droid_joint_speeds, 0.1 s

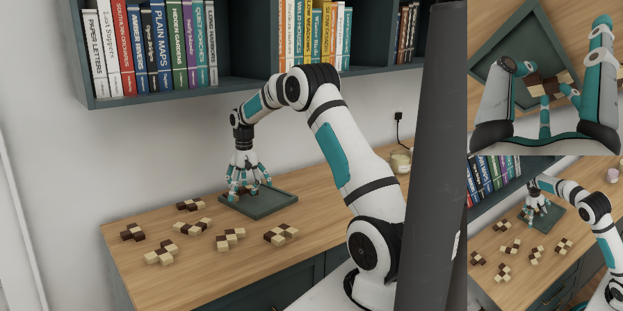R joints 19 38 78 0 65 -18, 654 -201 65, -1 0 -100, 100 0 -1, 57, tips 0 -36 146, 100 -32 140, 20 29 146, -24 31 147, -89 -29 145. Torso joints 616. Base. Camera -170 560 564, 72 -62 -32, -66 -75 -4

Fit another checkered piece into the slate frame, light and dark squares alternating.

[0.28, 0.64, -1.10, -0.01, 0.46, -0.97, 0.73, 0.000, 0.000, 0.000, 0.000, 0.000, 0.000, 0.000, 0.000, 0.000, 0.000, 0.000, 0.000, 0.000, 0.000, 0.000, 0.000, 0.000, 0.000, 0.00]
